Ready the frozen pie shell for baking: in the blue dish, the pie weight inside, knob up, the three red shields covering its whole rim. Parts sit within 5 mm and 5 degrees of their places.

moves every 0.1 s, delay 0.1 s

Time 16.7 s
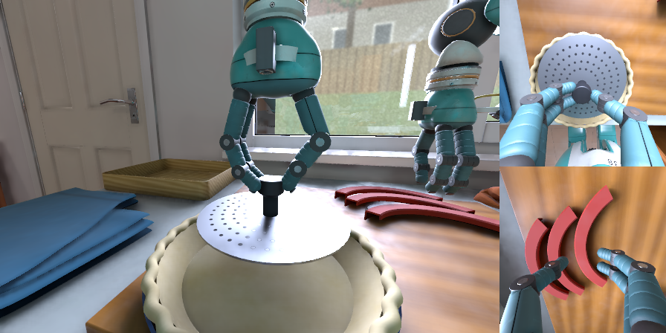C511 R583521329500600499467500405042t500470646i512530647m488529647e622455266 L509510300501600501595500469019t500519645i512482646m488483646e439427312

L498500492
hold
hold
hold
L500508501e505500500
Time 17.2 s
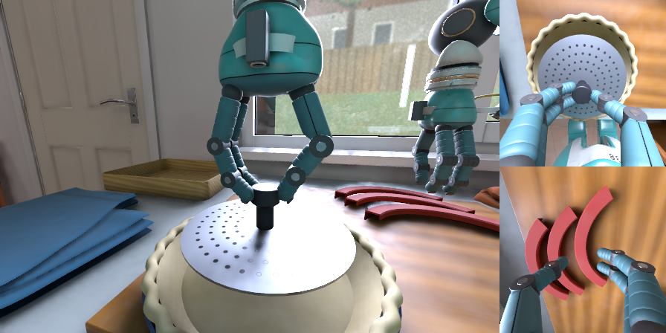C511 R583521329500600499467500405042t500470646i512530647m488529647e622455266 L508510296501600501595500469019t500519645i512482646m488483646e439426312

L501516501501499500500e507504503
L500520500e509508504
L500520500
L500517500
L500513500500500500500
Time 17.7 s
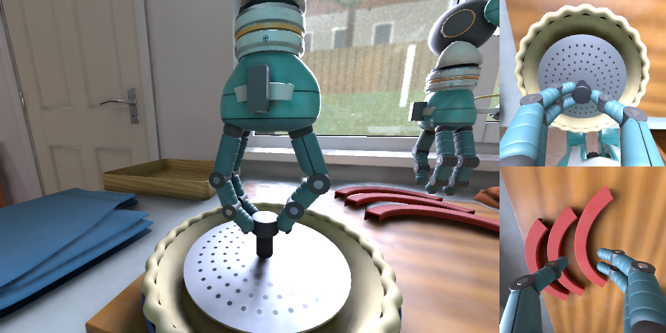C511 R583521329500600499467499405042t500470646i512530647m488529647e621455266 L508519296501600501595500470019t500519645i512482646m488483646e442429313

L500509499
L500505500
L500502500
hold
hold
R501511501t500505500i500495500m500495500 Lt500491497i500507498m500507498
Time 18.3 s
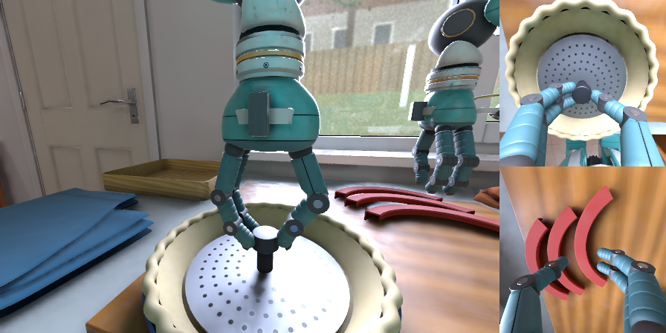C511 R583521329500600499467500405042t500470646i512530647m488529647e622455266 L508523296500600501595500470019t500519645i512482646m488483646e443432315

R501521502 Lt500501500i500501500m500501500
R501526502t500505500i500495500m500495500 L500499500t500501500i500499500m500499500
R501523501t500505500i500495500m500495500 L500497500t500502500i500497500m500497500
R500517500501501499500t500505500i500495500m500495500 L500491500t500503500i500496500m500496500
R500511500t500505500i500495500m500495500 L500485500t500508500i500492500m500491500
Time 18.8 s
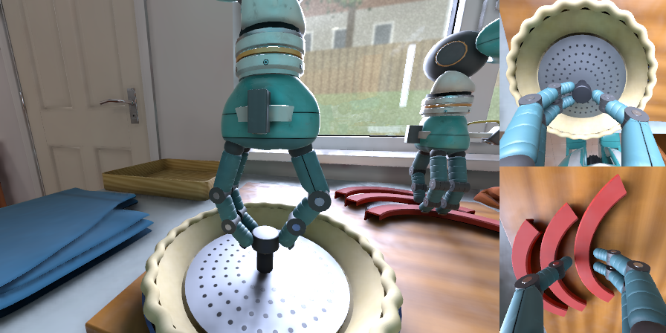C511 R584531330500600499467499406029t500477646i512523647m488523647e621460267 L508522296500600501595500470025t500522645i512480647m488480647e443432314

R500507500500500500500t500505500i500495500m500495500 L500481500t500508500i500492500m500491500
R500505500t500499500i500498500m500499500 L500479500m500493500
Rt500505498i500496499m500496499 L500483501
Rt500511496i500492497m500492497 L500489501i500498500
Rt500516494i500489496m500489496 L500495500
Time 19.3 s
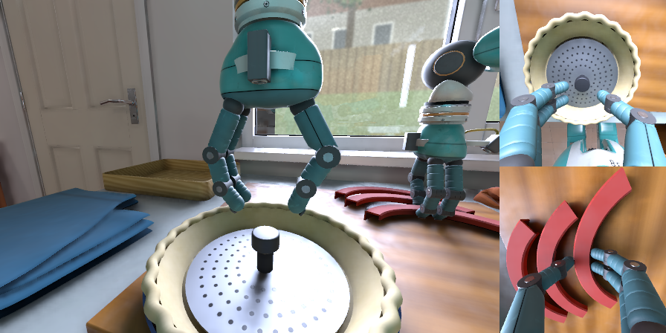C511 R584533330500600500467500406023t500479645i512519647m488520647e621462267 L508513296501600501595500470042t500530645i512471647m488471647e440427312

hold
Rm500489497
hold
R500501500 L499500501
R500495499 L495499502
R500487499 L489498502e488497497
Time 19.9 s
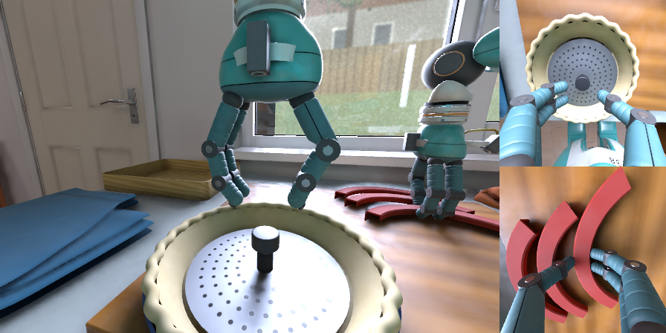C511 R584533330500600500467500406021t500481645i512519646m488519646e621462267 L507512296500600501595500470042t500530645i512470647m488471647e439427312

R500472500e500485498 L477497504e476496494
R498461498500502500500e501480496 L466495507
R489460490500510500500e501481496 L458493509
R480468482500519500500 L454493509
R473481475500527500500 L452493510
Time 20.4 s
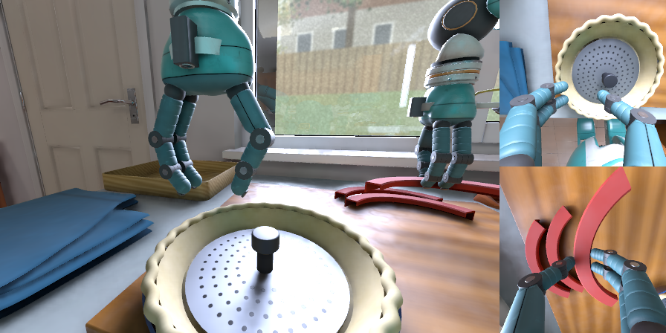C511 R581517327500600500457500410021t500481645i512519646m488520647e622455265 L491509300501600501595500470042t500530645i512470647m488471647e423427308

R468495471500532500500 L452493510
R466500470500533500500e498492500 L453492510
R466501469500534501500 L452492510499500501500
R467501469499534501500 L452492510
R466501470499534501500 L453493510
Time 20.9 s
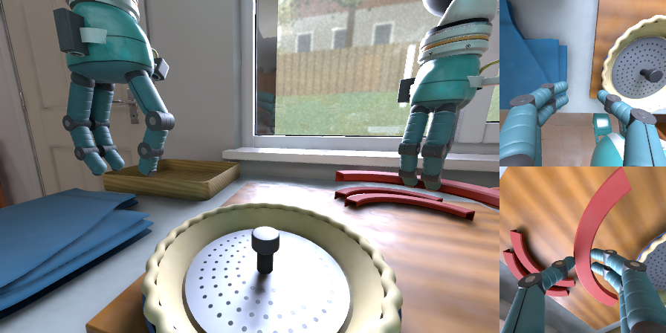C511 R563515311501600500414501449021t500481645i512519646m488520647e621450265 L465505305501600500595499470042t500530645i512470647m488471647e394432294

R466501470500534500500 L453493510
R466501469500534500500e488492511 L453493510
R466501469500534500500 L456493509
R467502470499533500500 L463494508
R468506471500530501500 L474496506
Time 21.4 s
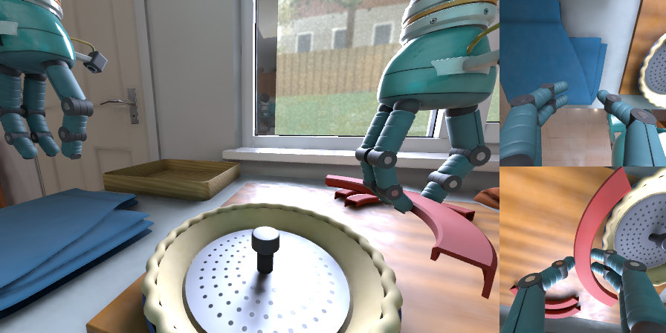C511 R545515295501600500400501508021t500481645i512519646m488520647e615447271 L440501311501600500595499470042t500530645i512470647m488471647e376442275

R470510473500525501500m500488496 L484498504
R478510480500517501500 L493499502
R486508488499510501500 L498499501
R494505495
hold
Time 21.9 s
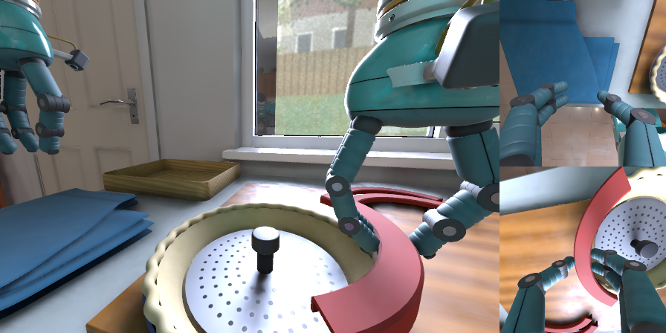C511 R533519284500600499409501541021t500481645i512519646m488519647e606448279 L434500312500600500595500470042t500530645i512470647m488471647e373444269

L500500500
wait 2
R501504500
R501509499e501500500
R501513499e500503501
R500513500501501500500
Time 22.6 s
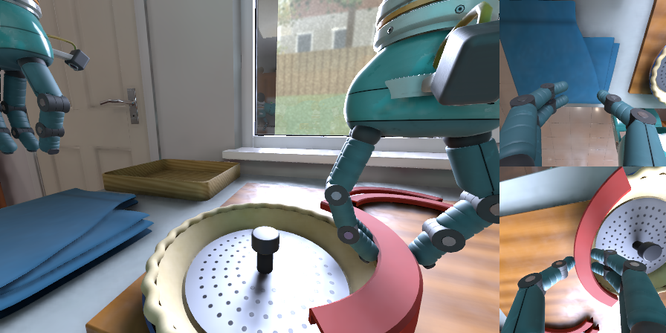C511 R533521284500600499409501541021t500481645i512519646m488519647e606448279 L434500312500600500595500470042t500530645i512470647m488471647e373444269

R500512500
R500509500
R500505500
hold
hold
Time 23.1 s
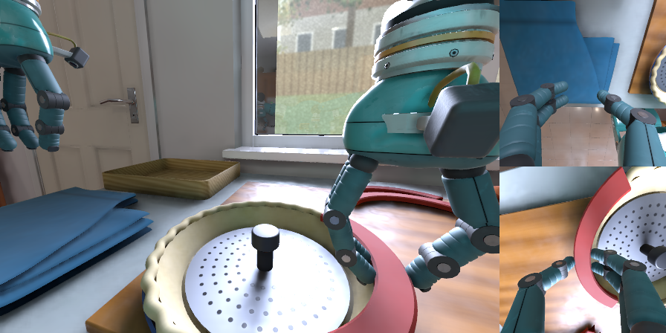C511 R533526284500600500409500542021t500481645i512519646m488519646e605451280 L434499312500600500595500470042t500530645i512470647m488471647e373444269

Rt500507498i500495499m500494498
R500500500t500500499i500499500m500499500
R500499500t500499500i500501500m500501500
R500497500t500498500i500503500m500503500
R500492500t500497500i500504500m500504500
R500486500t500492500i500508500m500508500
R503477504500502500500t500490500i500509500m500509500
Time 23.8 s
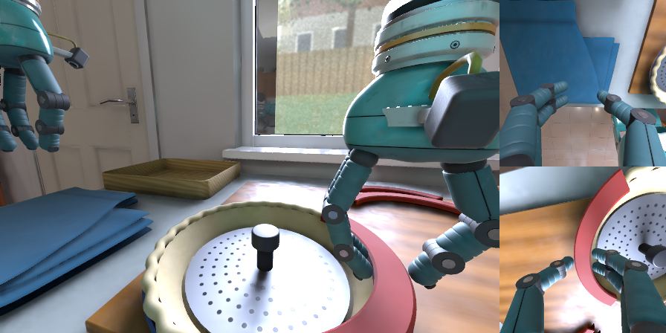C511 R533524284500600500409500542027t500477645i512522647m488522647e605450280 L434500312500600500595500470042t500530645i512470647m488471647e373444269

R507470511500506500500
R515475524500513500500i500504500
R523485536500520500500
R527494542500523500500e513498489
R528499543500524500500e509499492
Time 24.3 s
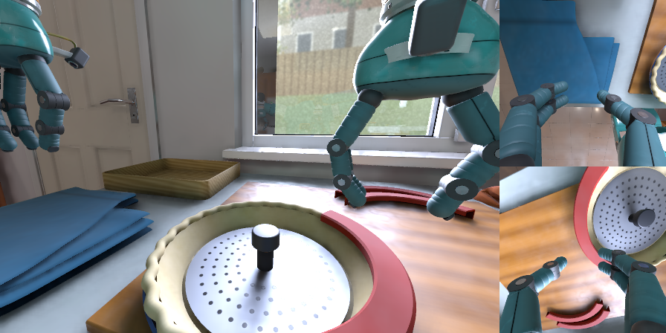C511 R539513294500600500418500557046t500468645i512531647m488531647e610444274 L434500312500600500595500470042t500530645i512470647m488471647e373444269

R527501543500524500500
R527501543500525500500
R527500542501524500500
R527501542501524500500
R528501543501524499500
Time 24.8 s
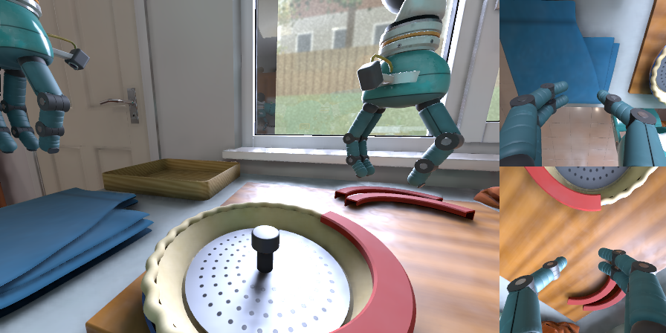C511 R554513317500600499452500588046t500468645i512531647m488531647e613446272 L434500312500600500595500470042t500530645i512470647m488471647e373444269

R527501543500523499500e491501508
R527500543500524500500
R527500543501524500500
R527502542501523500500
R526504542501522500500
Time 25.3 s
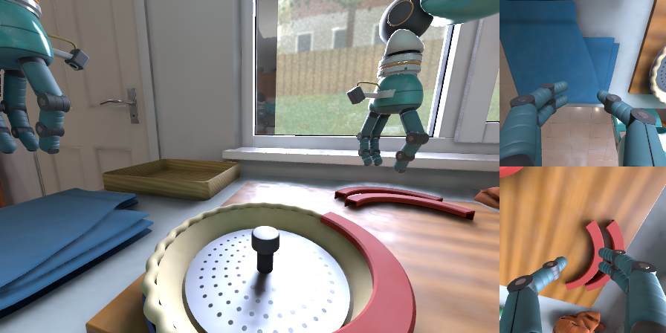C511 R569514340500600499495501600046t500468645i512531647m488531647e608449277 L434500312500600500595500470042t500530645i512470647m488471647e373444269

R523510537501517500500
R519516531501511499500
R513516521
R508511512
R504505505501500500500
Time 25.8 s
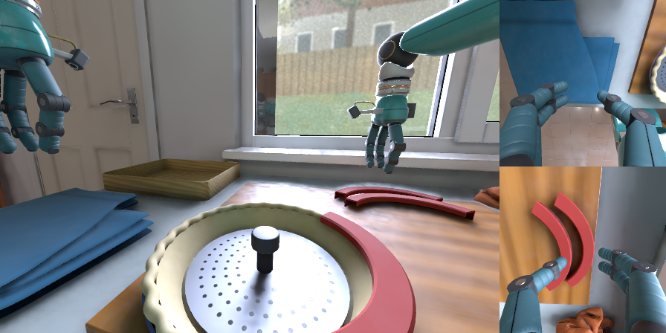C511 R581520357500600499522501598046t500468645i512531647m488531647e598456285 L434500312500600500595500470042t500530645i512470647m488471647e373444269

hold
hold
hold
R500511501t500504500i500495500m500495500
R500521502e497509503
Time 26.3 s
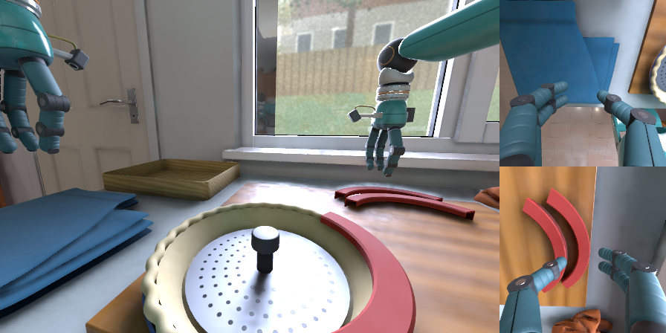C511 R582521359500600500522500598046t500468645i512531647m488531647e597457286 L434500312500600500595500470042t500530645i512470647m488471647e373444269

R500526502t500504500i500495500m500495500e497510502
R500523501t500504500i500495500m500495500
R500517500t500504500i500495500m500495500
R500511500t500504500i500495500m500495500
R500507500t500504500i500495500m500495500
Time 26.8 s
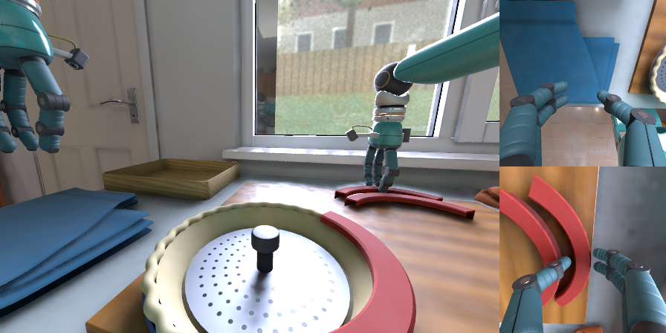C511 R582532359500600500522500598031t500474645i512523647m488523647e596462287 L434500312500600500595500470042t500530645i512470647m488471647e373444269

R500504500t500504500i500495500m500495500
Rt500504500i500495500m500495500
Rt500504500i500495500m500495500
R500500500t500499500i500498500m500495500
Rt500502499i500498499m500498499
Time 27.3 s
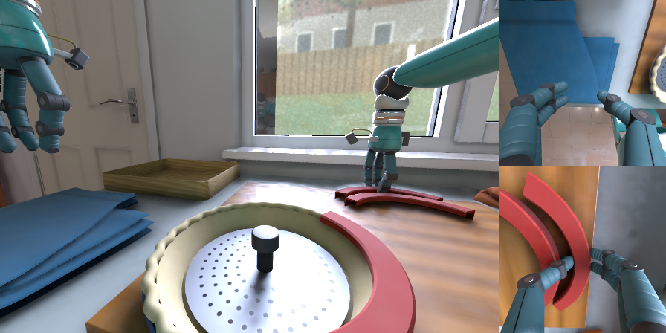C511 R582534359500600500522500598021t500479646i512517647m488517647e596464287 L434500312500600500595500470042t500530645i512470647m488471647e373444269

Rt500509497i500494497m500494497
Rt500515495i500490496m500491496
R500499500t500516494i500490496m500490496
R500494500
R500486500i500489496m500489496
